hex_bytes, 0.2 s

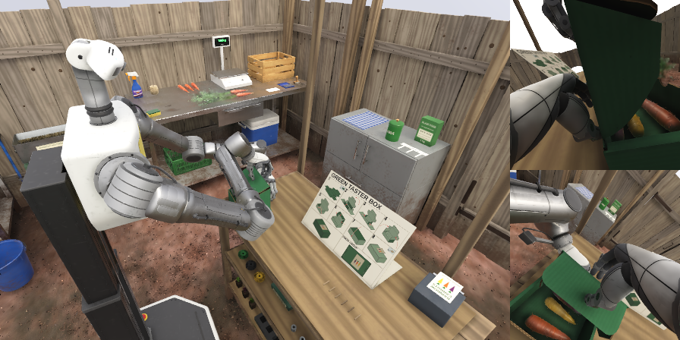R 17 750 1038, 0 100 0, 84 0 54, 41, tips 14 22 134, 25 79 135, 6 79 135, -12 80 132. L 42 904 1066, -11 85 -51, -56 38 74, 52, tips 13 -17 134, 25 -85 135, 7 -85 135, -12 -85 131. Base. Camera 1822, 0 57 82, 100 0 0

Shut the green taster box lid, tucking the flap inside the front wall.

7F774584168B7F77E59D08008008008008008008008008008008008008288008058088017FA7FA800800800800800800800800800800800800800800800
